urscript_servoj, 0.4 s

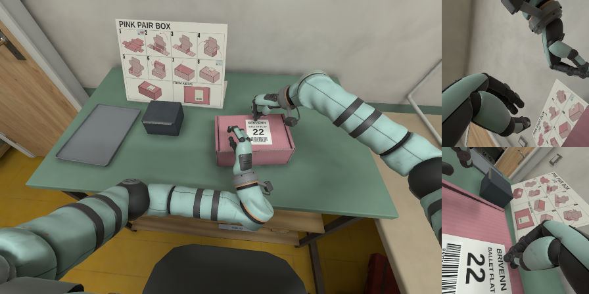R joints 58 40 -47 88 90 -62 6, 557 -63 961, 8 13 -99, 52 84 15, 0, tips 11 46 101, 17 40 104, 3 40 104. L joints 46 10 -79 96 -16 -143 124, 446 11 1000, 85 46 -27, -34 8 -94, 14, tips 12 -26 105, 18 -52 105, 3 -53 105. Torso joints 289. Base. Head 6 50. Camera 113 7 1408, 58 6 -81, 10 -100 -1
servoj([1.0044, 0.7023, -0.8154, 1.5403, 1.5650, -1.0858, 0.1021]) # right
rq_move(255) # right
set_thumb([0.011, 0.046, 0.101]) # right
set_index([0.017, 0.040, 0.104]) # right
set_middle([0.003, 0.040, 0.104]) # right
servoj([0.7952, 0.1734, -1.3784, 1.6767, -0.2705, -2.4957, 2.1694]) # left
rq_move(210) # left
set_thumb([0.012, -0.026, 0.105]) # left
set_index([0.018, -0.052, 0.105]) # left
set_middle([0.003, -0.053, 0.105]) # left
set_torso([0.289])
set_base([0.000, 0.000, 0.0000])
set_head([0.0987, 0.8660])

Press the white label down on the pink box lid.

servoj([1.0250, 0.7146, -0.8965, 1.6983, 1.2295, -1.2366, 0.7863]) # right
set_thumb([0.014, 0.057, 0.095]) # right
set_index([0.016, 0.029, 0.099]) # right
set_middle([0.004, 0.035, 0.102]) # right
servoj([0.7892, 0.4053, -1.3687, 1.8973, -0.2314, -2.5012, 2.1746]) # left
set_thumb([0.013, -0.026, 0.105]) # left
set_base([0.000, 0.000, 0.0003])
